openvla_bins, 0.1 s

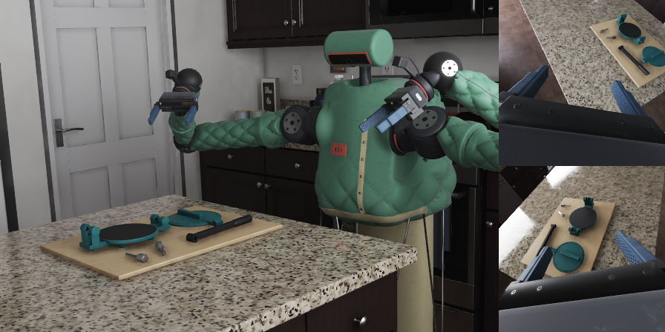R -246 -140 2039, -23 67 -71, -96 -3 28, 110. L 281 -89 1507, -78 62 -7, -14 -7 99, 110. Base. Camera 1427, -4 -98 -18

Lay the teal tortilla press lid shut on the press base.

128 128 128 128 128 128 255 119 132 130 131 132 130 255 128 128 128
